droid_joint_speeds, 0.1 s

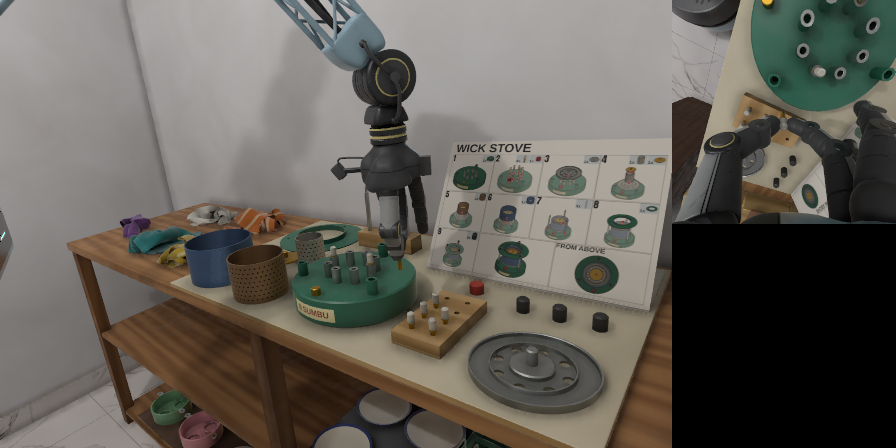R joints 2 42 -9 100 11 38 -58, 741 -99 155, 2 1 -100, 76 65 2, 6, tips 0 -17 175, 30 99 175, 0 13 177, -30 99 175. Torso joints 597. Camera 293 -674 419, 47 83 -28, 85 -52 -12

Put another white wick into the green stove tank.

[-0.41, -0.27, -0.12, 0.43, 0.16, -0.18, 0.50, 1.00, 0.000, 0.000, 0.000, 0.000, -0.012, 0.005, 0.000, 0.000, 0.000, 0.000, -0.012, 0.005, -0.007]
